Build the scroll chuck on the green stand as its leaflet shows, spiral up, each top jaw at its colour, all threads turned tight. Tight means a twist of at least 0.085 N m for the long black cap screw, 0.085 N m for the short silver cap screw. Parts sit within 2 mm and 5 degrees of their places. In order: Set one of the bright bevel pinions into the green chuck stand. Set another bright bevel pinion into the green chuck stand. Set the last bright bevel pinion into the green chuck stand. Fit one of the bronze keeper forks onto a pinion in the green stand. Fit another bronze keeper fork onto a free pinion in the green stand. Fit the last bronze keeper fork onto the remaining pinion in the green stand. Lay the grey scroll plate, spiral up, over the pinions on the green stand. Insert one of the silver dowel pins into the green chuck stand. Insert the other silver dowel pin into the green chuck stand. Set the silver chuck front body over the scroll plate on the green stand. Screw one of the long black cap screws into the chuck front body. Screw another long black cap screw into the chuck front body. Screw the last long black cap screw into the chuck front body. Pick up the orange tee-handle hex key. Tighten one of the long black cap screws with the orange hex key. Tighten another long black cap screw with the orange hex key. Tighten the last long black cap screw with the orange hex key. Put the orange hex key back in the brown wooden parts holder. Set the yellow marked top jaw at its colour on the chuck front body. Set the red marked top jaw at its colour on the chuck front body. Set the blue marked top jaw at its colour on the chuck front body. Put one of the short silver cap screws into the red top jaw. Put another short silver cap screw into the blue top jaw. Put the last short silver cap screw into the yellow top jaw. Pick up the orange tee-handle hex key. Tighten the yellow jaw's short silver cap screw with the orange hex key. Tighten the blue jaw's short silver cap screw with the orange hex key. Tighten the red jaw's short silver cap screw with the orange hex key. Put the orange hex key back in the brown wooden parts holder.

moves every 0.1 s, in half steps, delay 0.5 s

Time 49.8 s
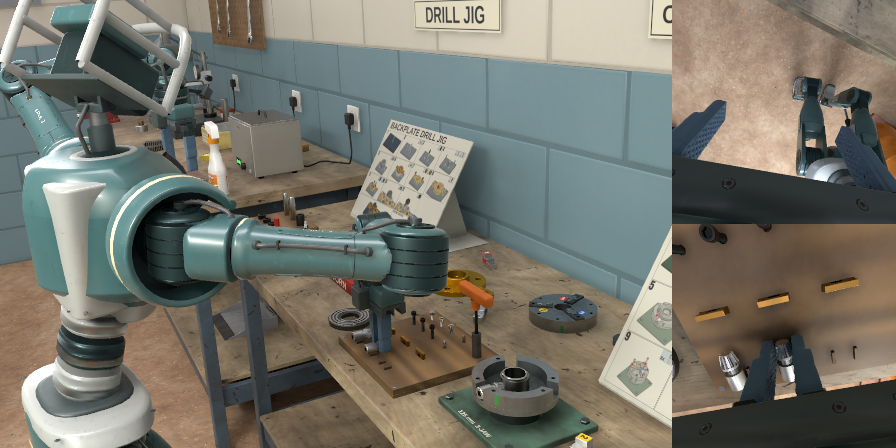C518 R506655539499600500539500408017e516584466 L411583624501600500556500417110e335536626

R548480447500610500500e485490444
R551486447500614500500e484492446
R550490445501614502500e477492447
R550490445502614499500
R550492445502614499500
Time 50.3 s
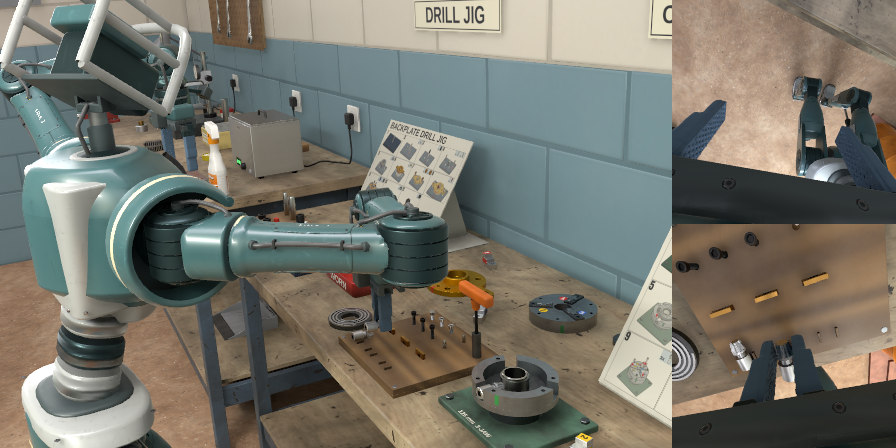C518 R509642535500600500513500401017e514579459 L411583624501600500556500417110e335536626

R551490447500614500500
R550492445500614500500
R550492445500614500500
R550492445500614500500
R550490445500614500500e484494474 Le500502500
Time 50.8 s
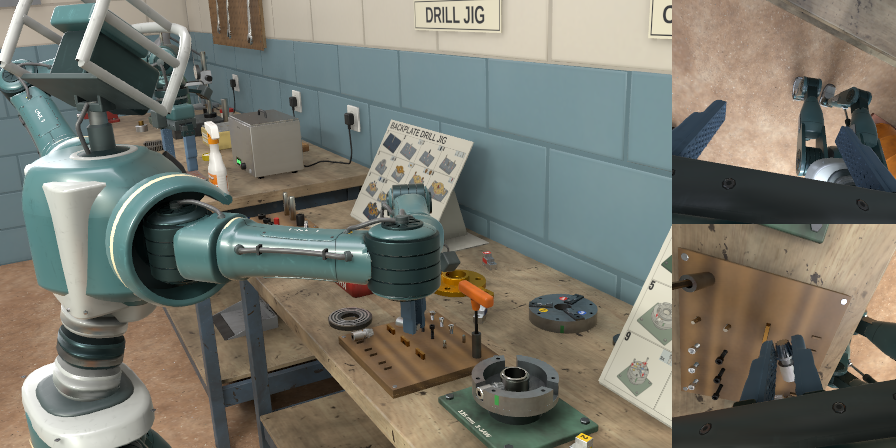C518 R522639521500600500422500437017e509578446 L411583624501600500556500417110e335536626

R548492447500614500500e485492479
R550492445500614500500
R550492445500616500500
R550492445500616500500
R548494447500614500500
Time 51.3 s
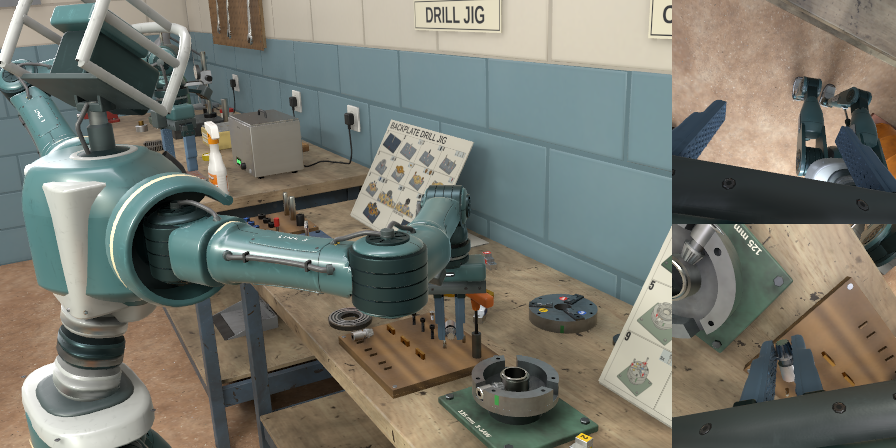C518 R535637507500600500406500534017e505578438 L411583624501600500556500417110e335536626

R548494447500612500500
R544494452500604500500
R539498458500592500500
R528516470500566500500e500498503
R518532480500542500500e501502502
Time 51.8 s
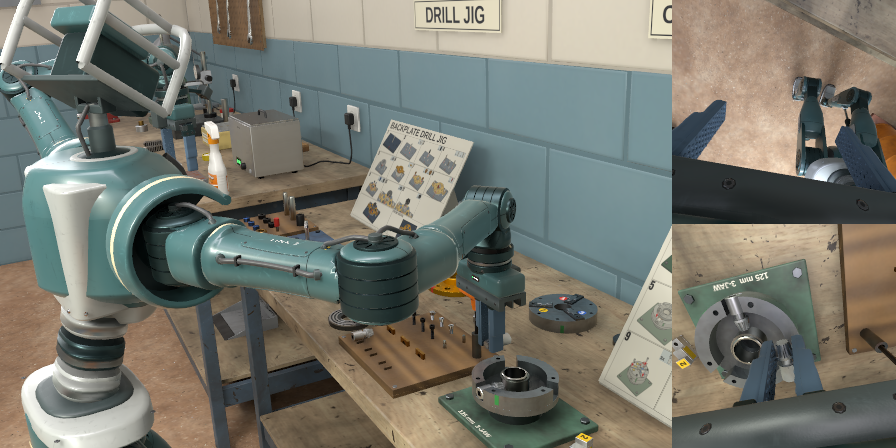C518 R548635493500600499481501598017e502578434 L411583624501600500556500417110e335536626

R509534491500520500500e502504503
R503524498e501506502
R500512500e503502500
R500504500500500500500
hold
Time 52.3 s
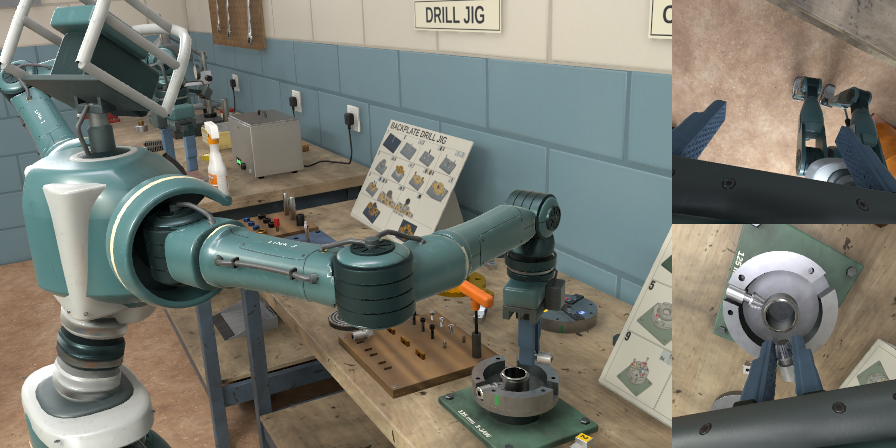C518 R558636482499600499556501583017e502578433 L411583624501600500556500417110e335536626

hold
R500506500
R502514499
R502522499
R500526500
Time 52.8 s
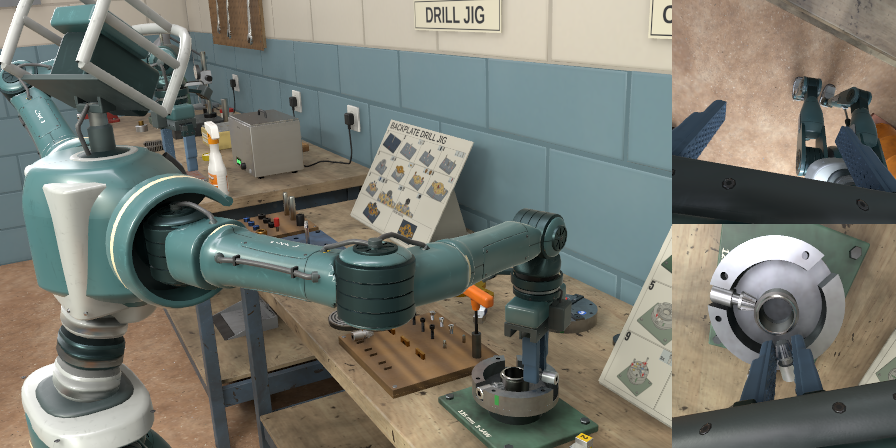C518 R559641481499600499560501580017e502579434 L411583624501600500556500417110e335536626

R498522501
R498514501
R498506501
hold
hold
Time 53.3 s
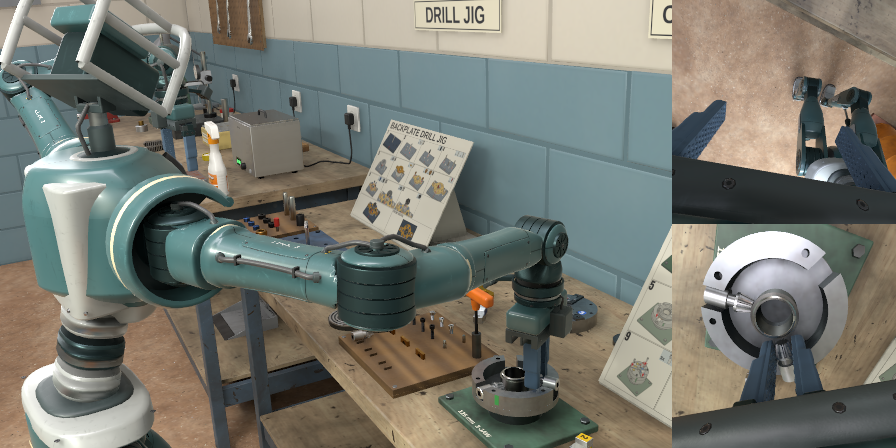C518 R559644481499600499560501580017e502580434 L411583624501600500556500417110e335536626

hold
R500500500500502500510
R500500500500502500505
hold
hold
hold
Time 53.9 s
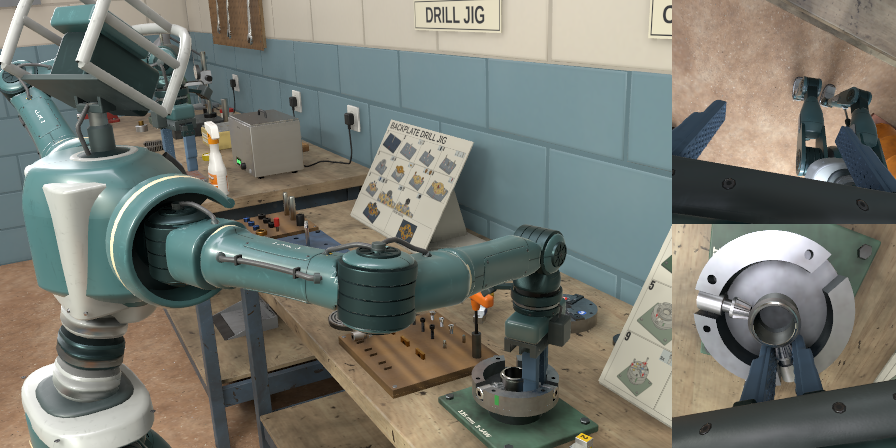C518 R558646481499600499560501580017e502580434 L411583624501600500556500417110e335536626

hold
R500488500
R498474501500498500500
R495452506500496500500
R486438518500492500500
R462444547500480500500
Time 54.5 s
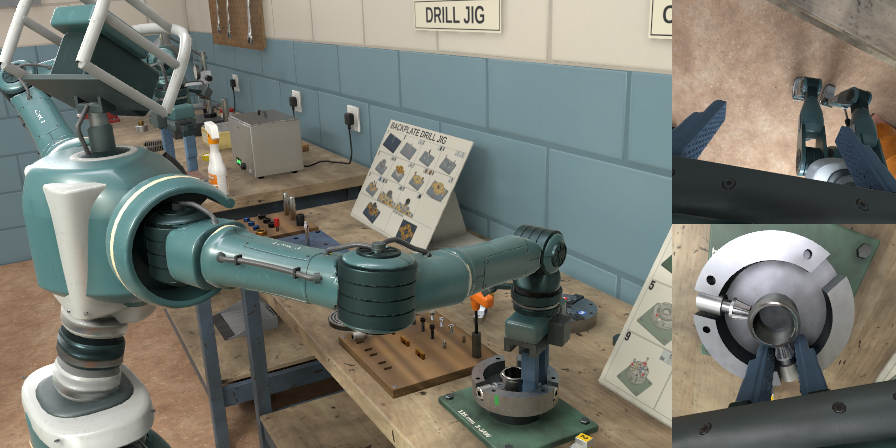C518 R558646481499600499561501579022e502580434 L411583624501600500556500417110e335536626

R438464576500468500500
R425478592500462500500
R422486594500460500500e517488527
R422496594500458500500
R422506594500458500500
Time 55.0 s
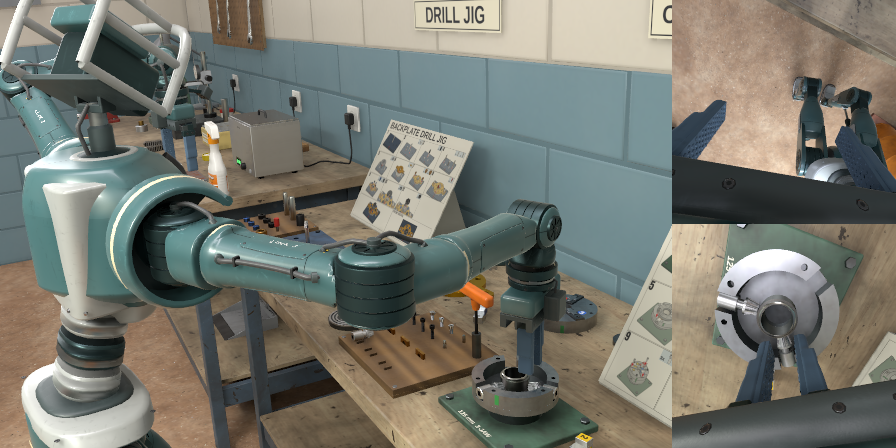C518 R555635485499600499555501583022e502578434 L411583624501600500556500417110e335536626

R422518594500460500500
R422522594501460502500
R424526593501460502500
R424526593500460500500e531502581
R424526593500460500500
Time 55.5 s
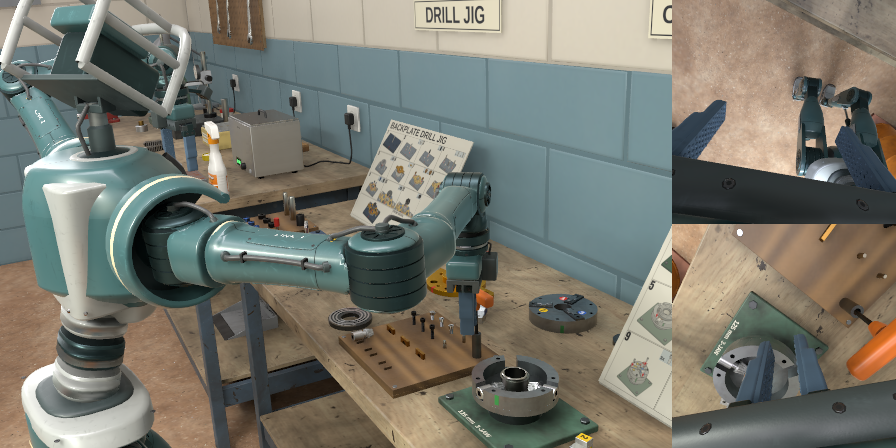C518 R535632510500600499522501598022e506576441 L411583624501600500556500417110e335536626

R425522592500460500500
R429524587501462502500
R438524576501468502500
R457534553501478502500
R475540530500488500500
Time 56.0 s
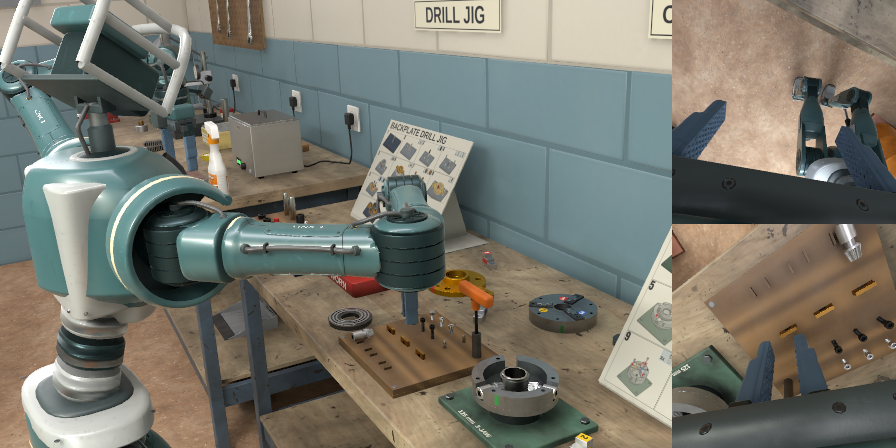C518 R515638534500600499486501599022e514577460 L411583624501600500556500417110e335536626

R491538511500494500500
R498526504
R500512500
R500504500
hold
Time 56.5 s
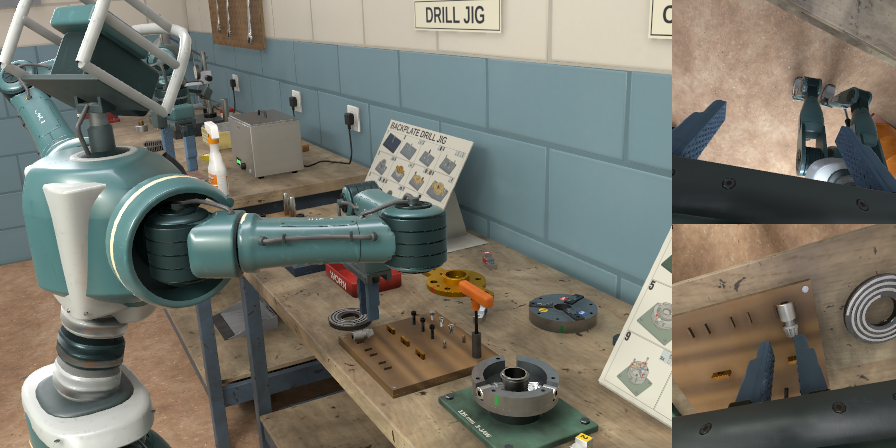C518 R501646551499600499462501592022e517582478 L411583624501600500556500417110e335536626

hold
R501510502502500499510
R501520502
R501526502502500499500
R501522502
hold
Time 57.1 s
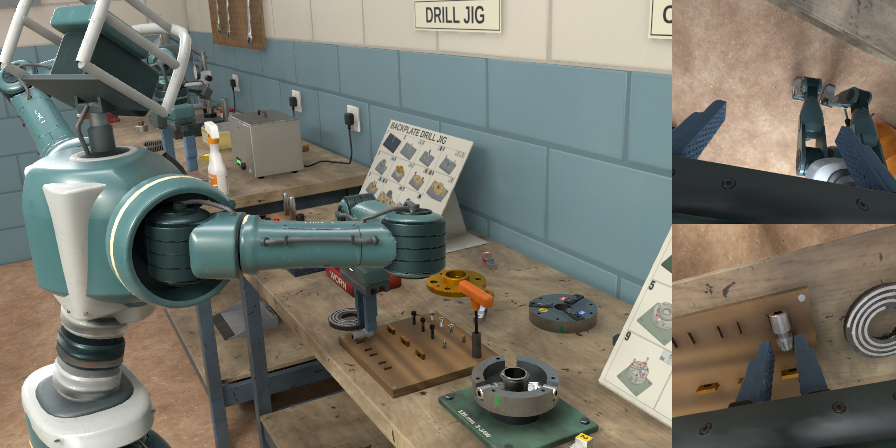C518 R501650551499600499461501592022e517584479 L411583624501600500556500417110e335536626

hold
R500500500
hold
R499500498500500500468
hold
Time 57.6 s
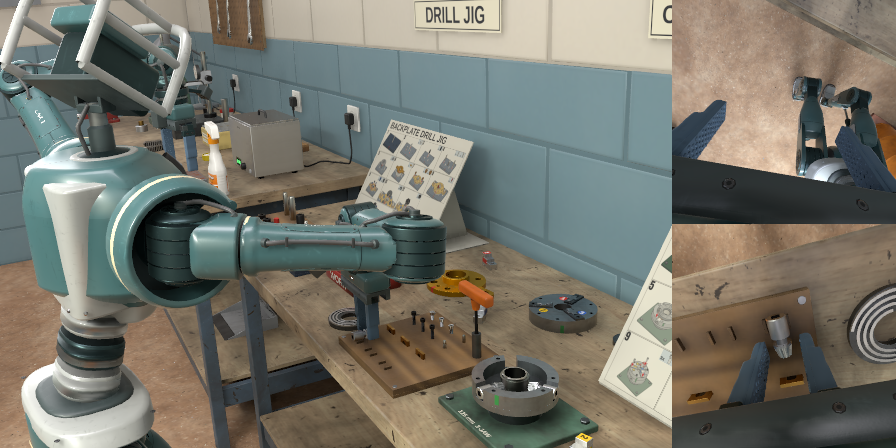C518 R501655551500600500461500592032e517586479 L411583624501600500556500417110e335536626

R500500500
hold
hold
hold
hold
hold
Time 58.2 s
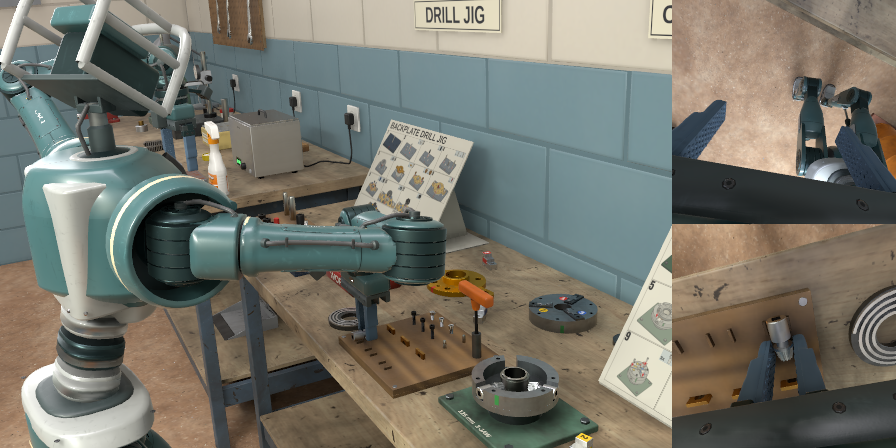C518 R501655551500600500461500592017e517586479 L411583624501600500556500417110e335536626

R500490500
R500476500500502500500e502480496
R502452496500504500500
R509434489500510500500
R530430466500534500500
R552436441500560500500
R568446423501578502500
R574452418501584502500
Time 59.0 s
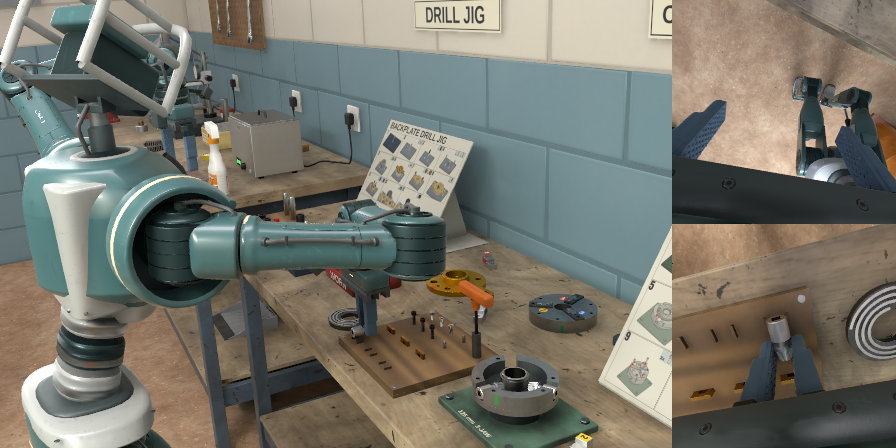C518 R501650551500600500462500593017e517583479 L411583624501600500556500417110e335536626

R576456417500586500500
R575458415497588500500
R575458415498588501500
R576458417500588500500e475486444
R578462416500588500500e475484451
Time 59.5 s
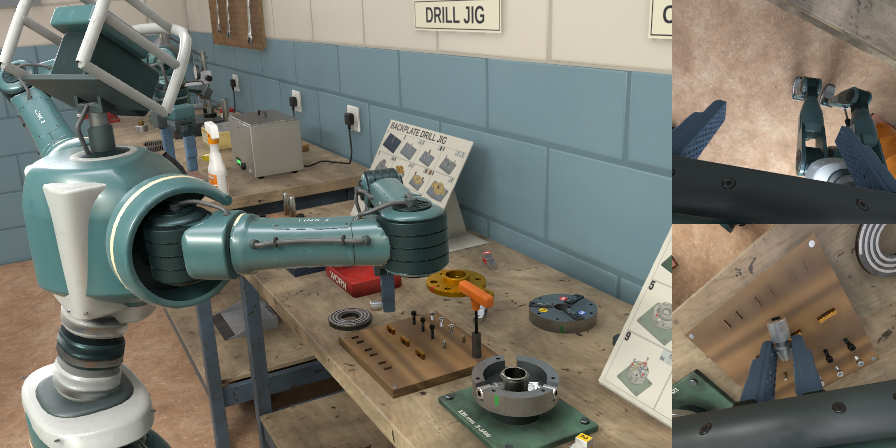C518 R515634536500600501514499599017e515577461 L411583624501600500556500417110e335536626

R576472414500588500500
R574500418500586500500
R571532423498580501500
R562554432498570501500
R550560445499556498500
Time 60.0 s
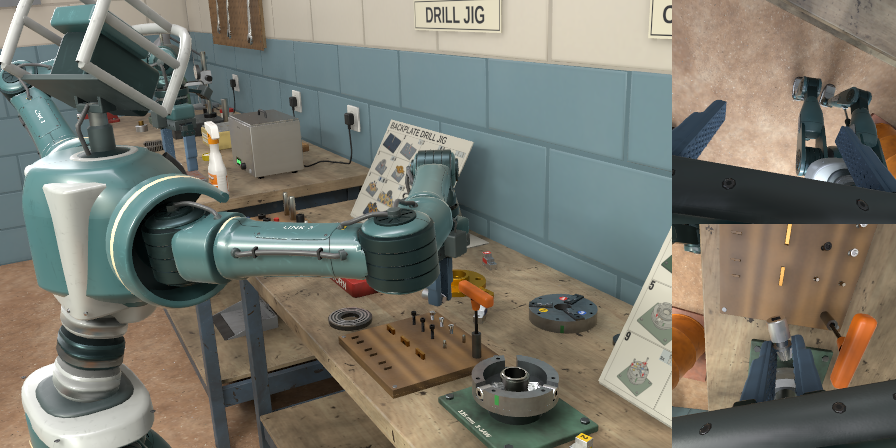C518 R534624514500600500581500559017e508573445 L411583624501600500556500417110e335536626

R532560465499536498500
R517554483500518500500
R507540495500508500500
R502524499
R498510501
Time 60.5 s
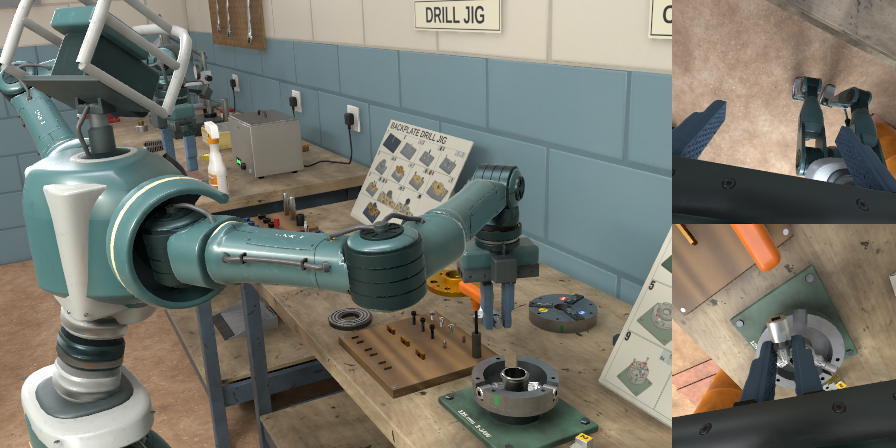C518 R551631496499600499600501496017e505576438 L411583624501600500556500417110e335537626

hold
R500500500
hold
hold
hold
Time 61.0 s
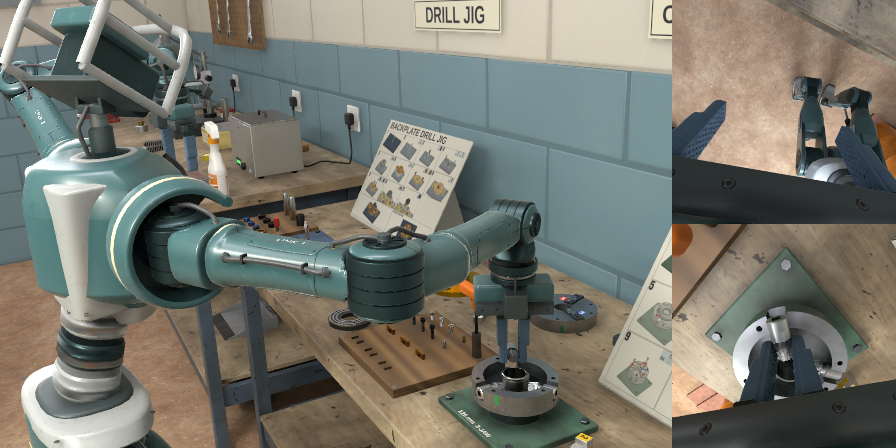C518 R553640493499600499599500487017e505579438 L411583624501600500556500417110e335537626

R500506503500498500500
R500514503500496500500
R500522500
R500526500
R500522500
R499514498
R500506497
hold
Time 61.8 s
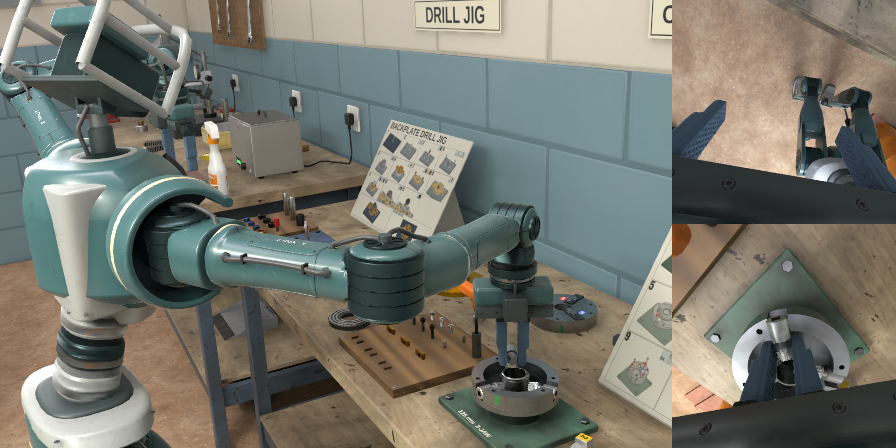C518 R553642493499600499599501489017e505579438 L411583624501600500556500417110e335537626

hold
hold
R500500500500500500510
R500500500500500500505
hold
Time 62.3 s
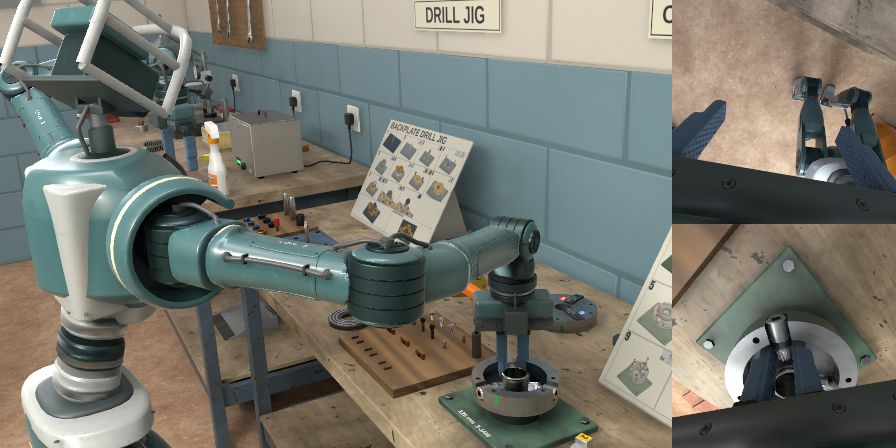C518 R553646493499600499599500489017e505580438 L411583624501600500556500417110e335537626

hold
hold
hold
R498488501
R498472501500498500500
R497448502500490500500
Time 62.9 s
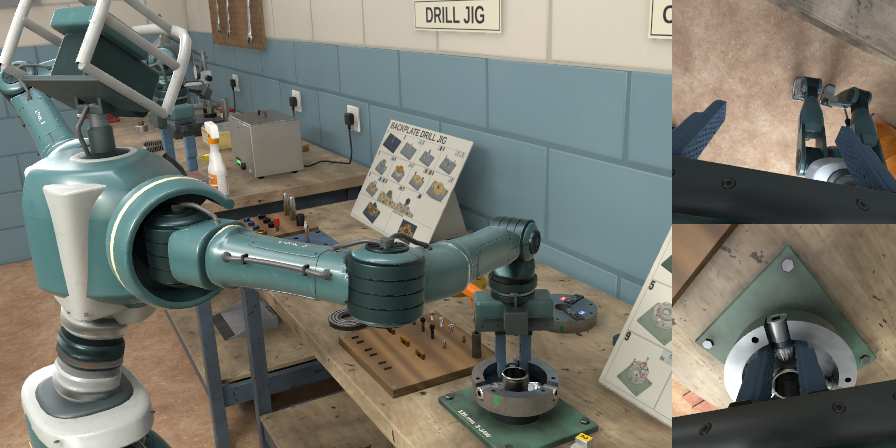C518 R553646493499600499599500489022e505580438 L411583624501600500556500417110e335537626

R493430507500476500500e497474500
R482430520501442502500e502476503
R471440532500408503500
R463448538497390502500
R463448538498386501500
R463452538498386501500
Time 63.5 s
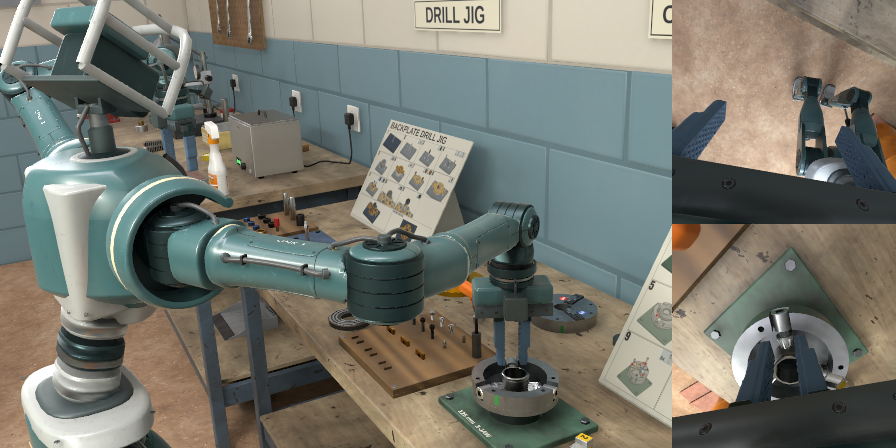C518 R553637494499600499600501497022e504578438 L411583624501600500556500417110e335536626

R466460539497384502500
R466482539496384501500e512486524
R466506539496386501500
R466524539496386501500
R467534540497384500500
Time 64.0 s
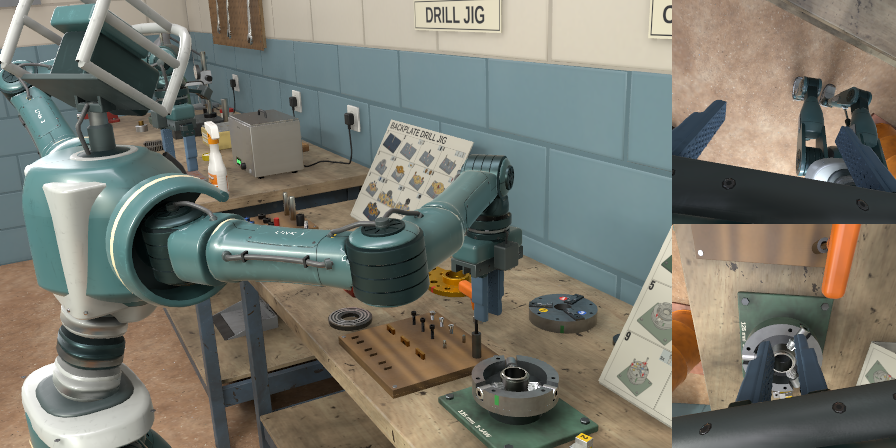C518 R544623503499600497563503578022e506574441 L411583624501600500556500417110e335536626

R467538540497384500500
R467536540496386498500
R467536540498386497500e508504519
R467538540499386498500e507502517
R468536542499386498500
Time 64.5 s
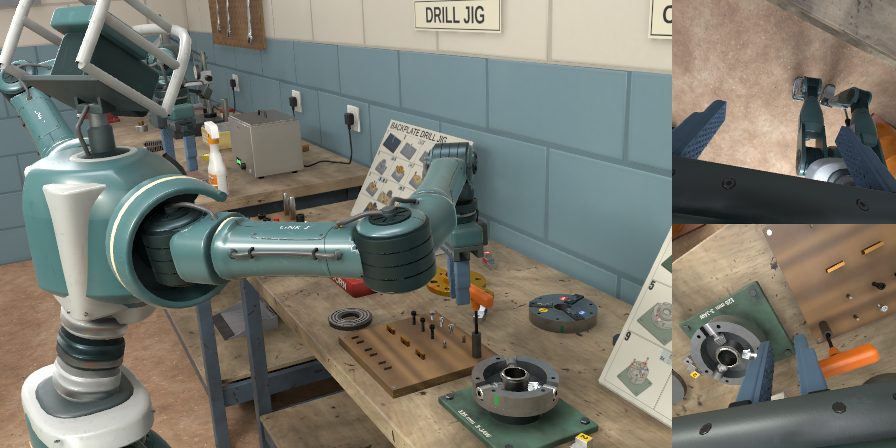C518 R536624513503600495465506593022e509574446 L411583624501600500556500417110e335536626

R467538540498388497500
R472546537499400496500
R476556529500420497500
R486560518500454500500
R495558506500482500500
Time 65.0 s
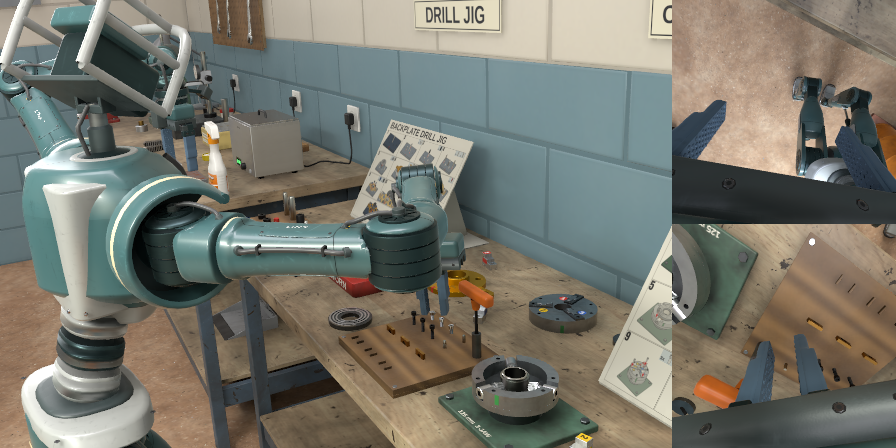C518 R527634524508600498402508518022e511576451 L411583624501600500556500417110e335537626

R500546500
R502528499
R500512500
R500504500
hold
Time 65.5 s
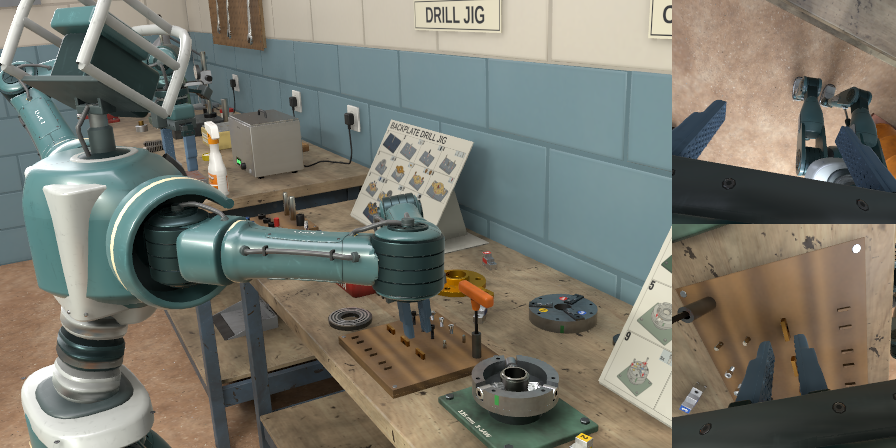C518 R522647530509600503408510461022e513581454 L411583624501600500556500417110e335537626

hold
R501506502500500503494
R503512500
R503516500
R500514500
hold
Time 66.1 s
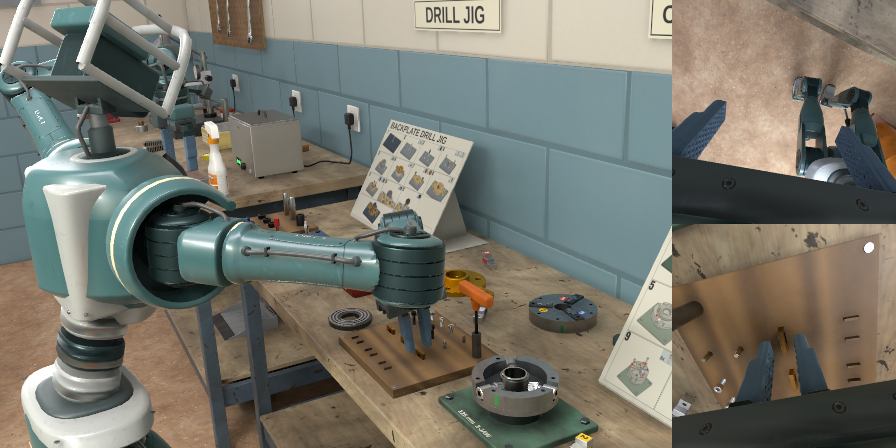C518 R522651530509600504408510461022e513583454 L411583624501600500556500417110e335537626

R500502500
hold
hold
R500500500500500500484
hold
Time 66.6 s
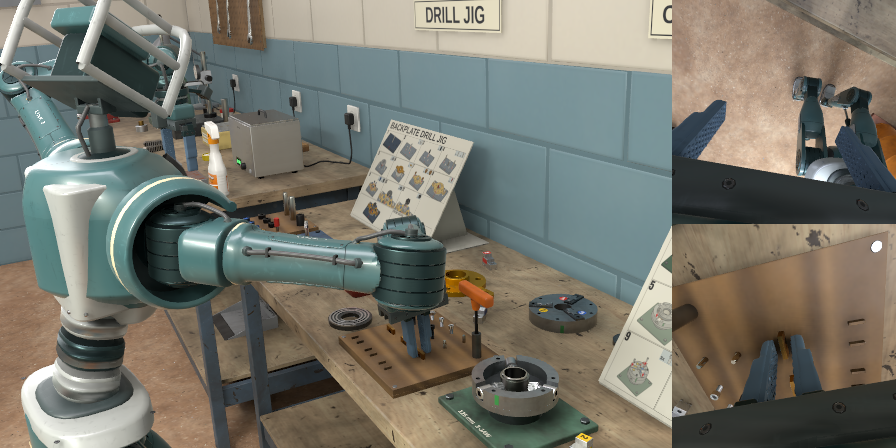C518 R522654530508600503408509461016e513584455 L411583624501600500556500417110e335537626

hold
hold
hold
hold
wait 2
R500488500
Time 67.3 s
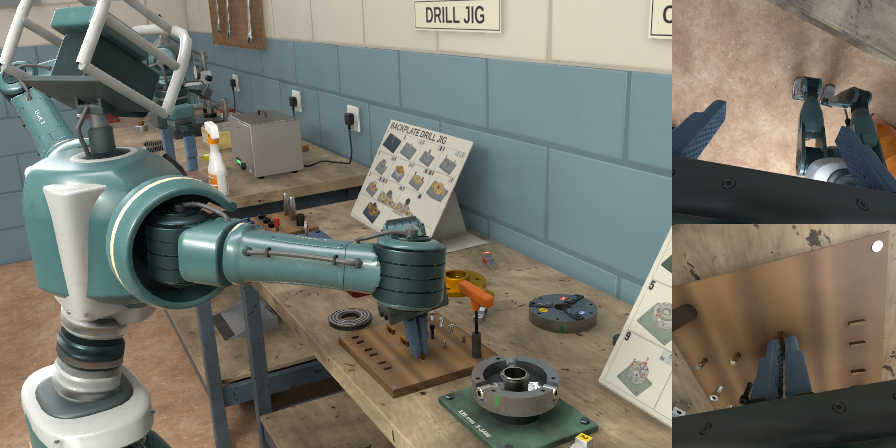C518 R522654530508600503408509461005e513584455 L411583624501600500556500417110e335537626

R500472500
R499446498e499472496
R501426492
R517426458500500503500
R535444421496500505500
R545460394497500507500
R550472387497500507500
R550478384496502505500
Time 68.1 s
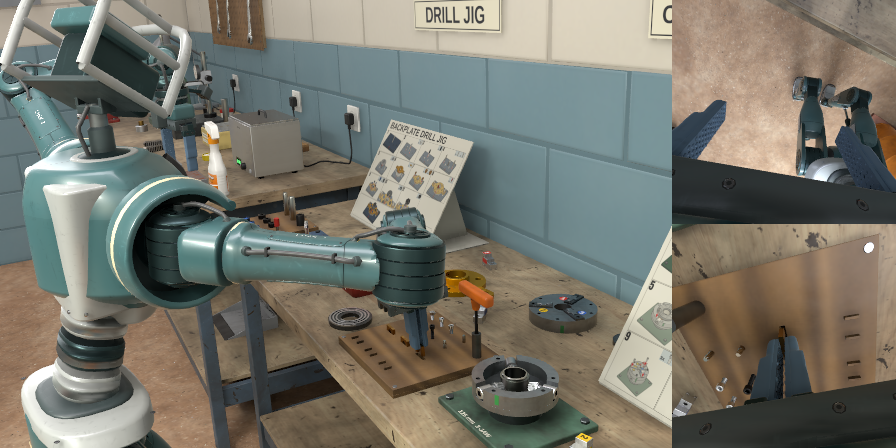C518 R522646530508600503408509461005e512579453 L411583624501600500556500417110e335536626

R550480387496500505500
R547482393496500505500
R542490404496500505500
R532508428
R521528453498500501500
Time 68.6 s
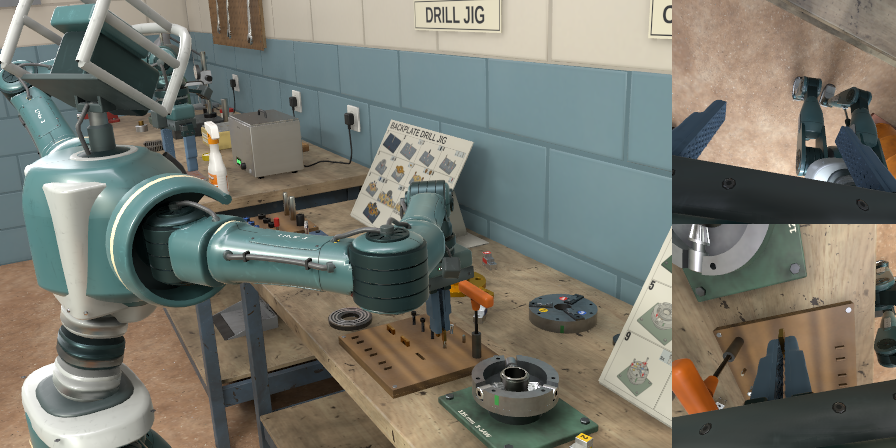C518 R532634507503600502408504461005e502577434 L411583624501600500556500417110e335536626

R511534477498500501500
R503526493
R500512500
R498504501
hold
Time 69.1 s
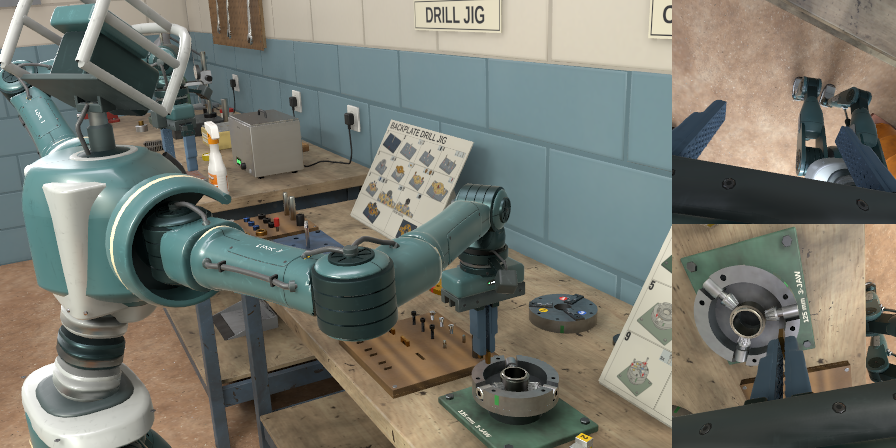C518 R542633483500600500408500461005e495578426 L411583624501600500556500417110e335536626

hold
R501504502
R501508502499500498500
R500514503
R498518501
R500514500
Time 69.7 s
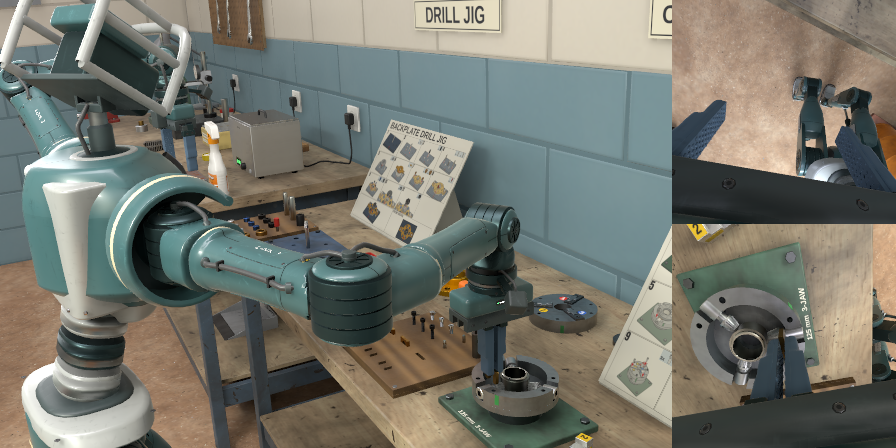C518 R543637482499600499408499461005e495578425 L411583624501600500556500417110e335536626

hold
hold
hold
R500502500
R500506500
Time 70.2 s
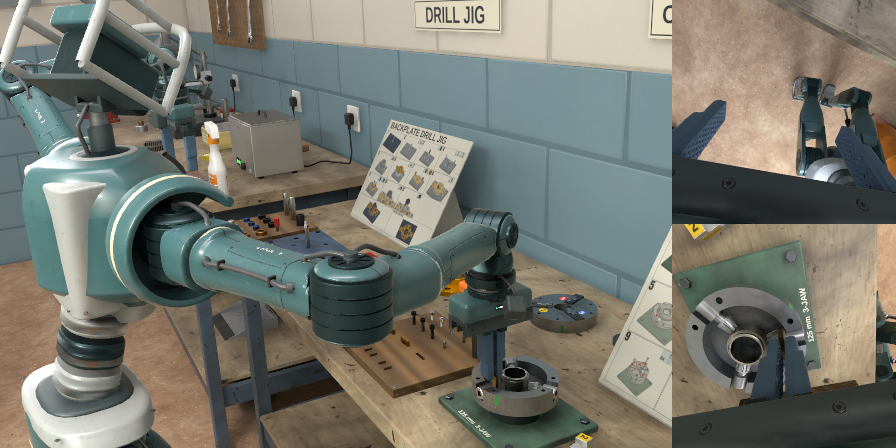C518 R543640482500600499408499461005e495579426 L411583624501600500556500417110e335536626

R500508500
R500506500
hold
hold
R501500502500500500510
hold
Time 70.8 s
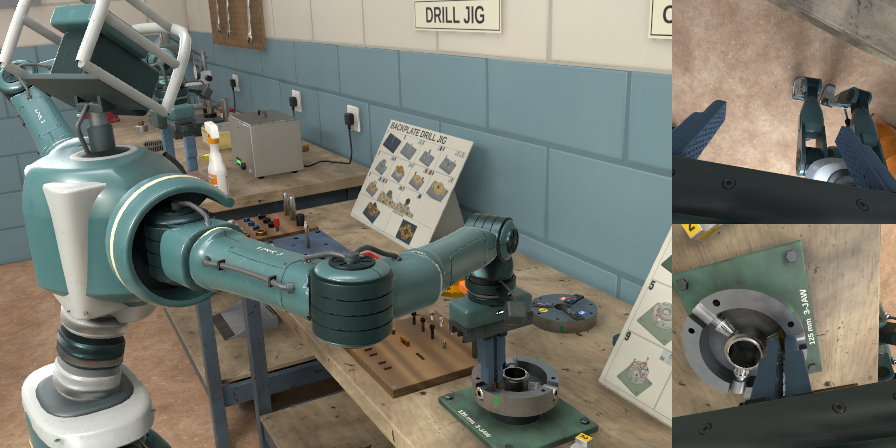C518 R543642482500600499408499461005e495579426 L411583624501600500556500417110e335536626

hold
hold
hold
hold
R498490501
R497478502
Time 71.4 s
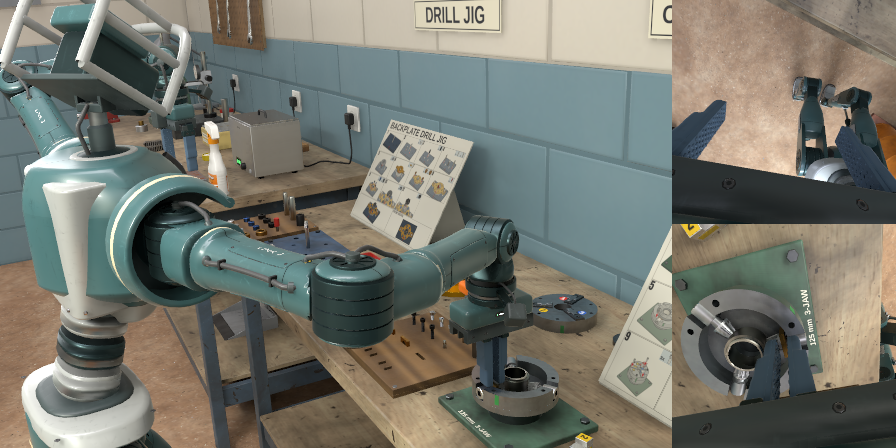C518 R543642482500600499408499461015e495579426 L411583624501600500556500417110e335536626

R491468521
R479470547
R467482578e530490532 Le499500498
R457498599e540488550
R454508611
R450510613
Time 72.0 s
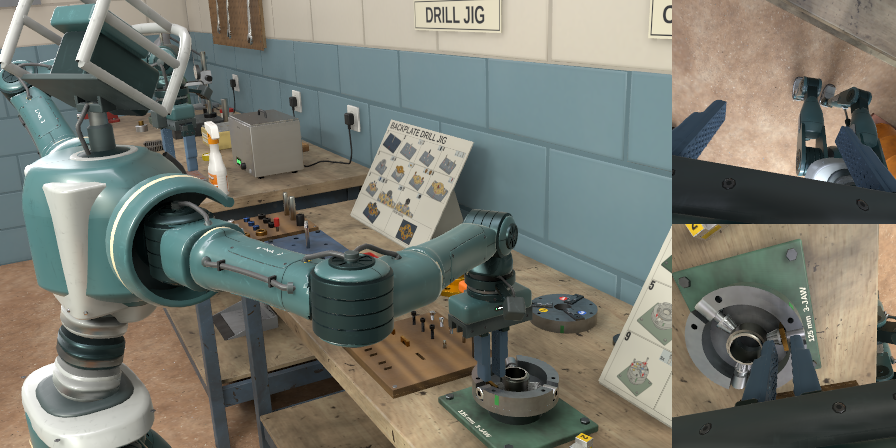C518 R542638484500600499408499461015e495579426 L411583624501600500556500417110e335536626

R452510612501500502500
R452508612
R452508612
R453512610
R458522596
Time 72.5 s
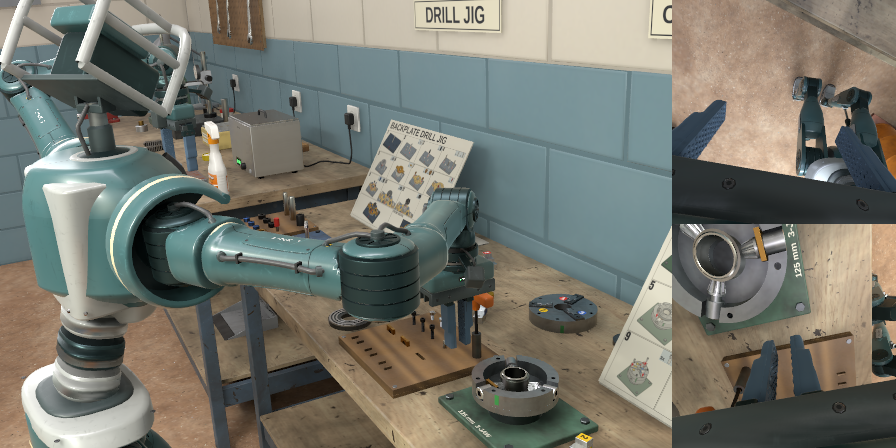C518 R532637509500600498408499461015e506577439 L411583624501600500556500417110e335536626

R468532579e518508573
R480544548
R492550520
R498544501
R502528499503500500500
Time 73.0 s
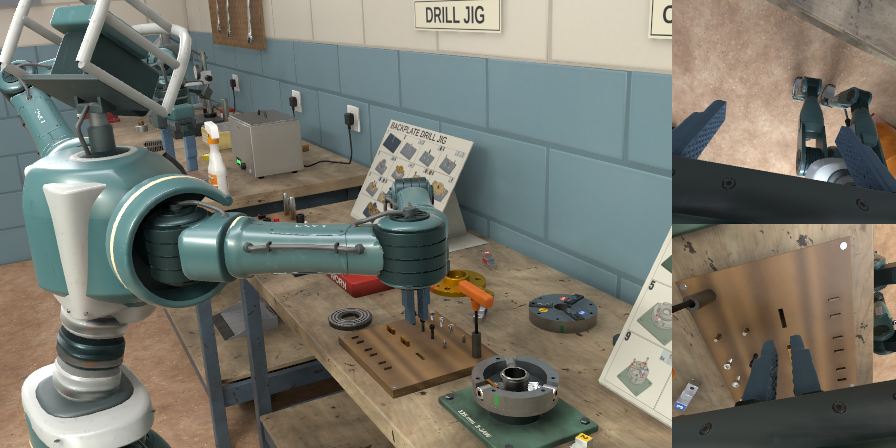C518 R520640537499600499408499461015e515579463 L411583624501600500556500417110e335536626

hold
R500504500
hold
hold
R500506500
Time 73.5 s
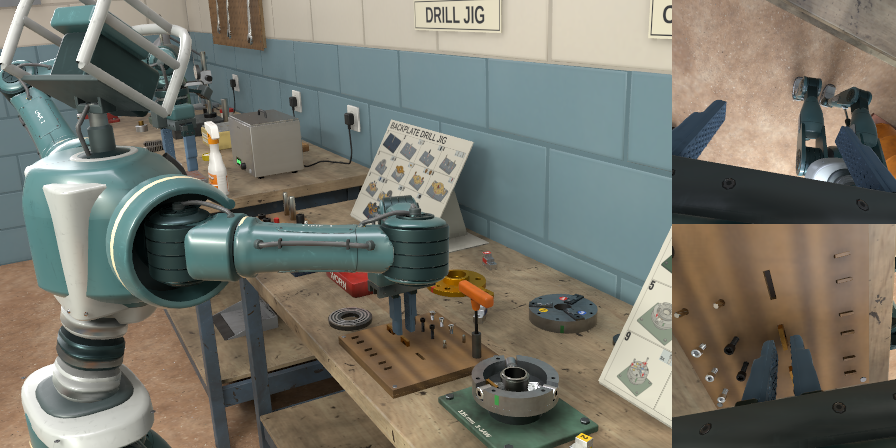C518 R517651543499600499408499461015e516583469 L411583624501600500556500417110e335536626

R500512500
R500516500
R500514500
hold
hold
hold
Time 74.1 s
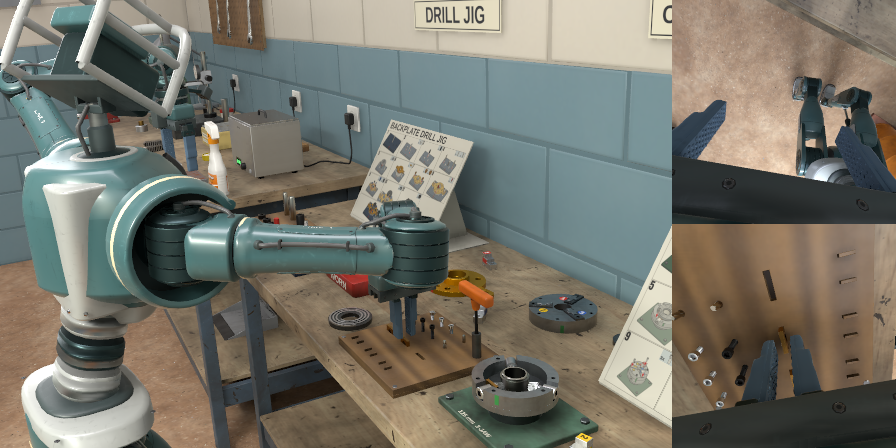C518 R517653543499600500408499461015e516583469 L411583624501600500556500417110e335536626

R500500500500500500485
hold
hold
hold
hold
hold
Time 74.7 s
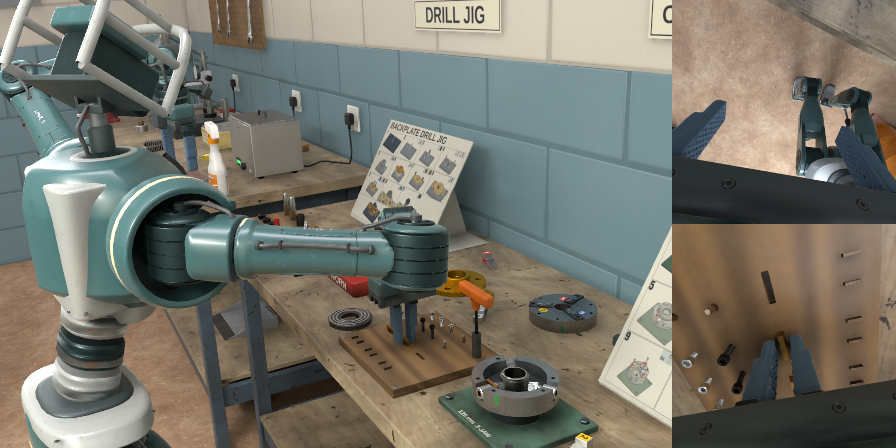C518 R517654543499600500408499461015e516584470 L411583624501600500556500417110e335536626

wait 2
R500488500
R502472499
R502446496500502500500
R505426489500506500500
R523420464500518500500
R544428434498530501500
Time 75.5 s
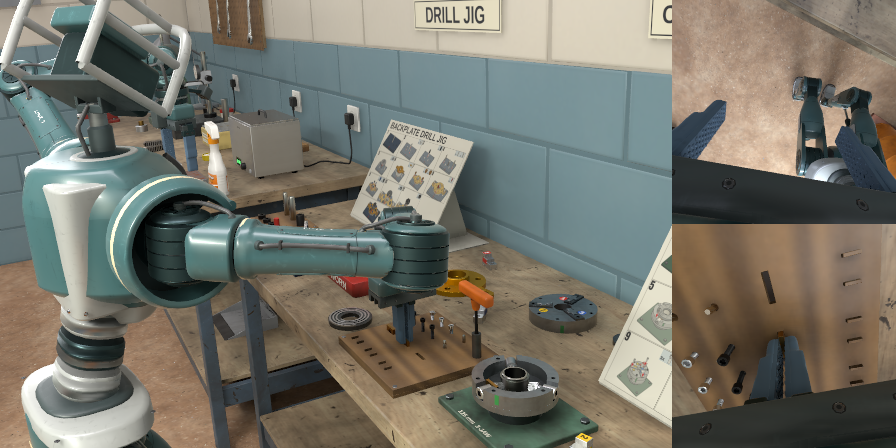C518 R517654543499600500408499461005e516584469 L411583624501600500556500417110e335536626

R561442413500542500500e480474426
R567454404500546500500e473476421
R569458400500548500500e470488423
R568462398500548500500e469492432
R569476397497548500500e470500440
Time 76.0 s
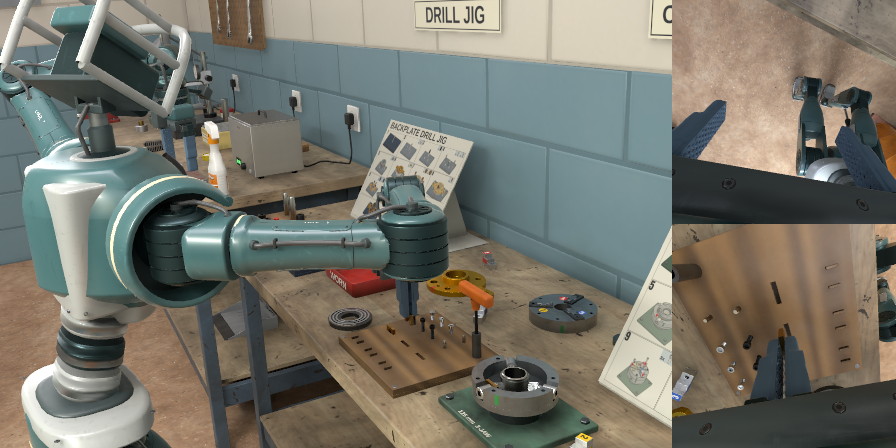C518 R522637536499600500404499473005e515577461 L411583624501600500556500417110e335536626

R570492399497548500500e473504451
R570508399500548500500e474508457
R570514399500548500500e476506463
R567518404499546498500
R560518416499540498500
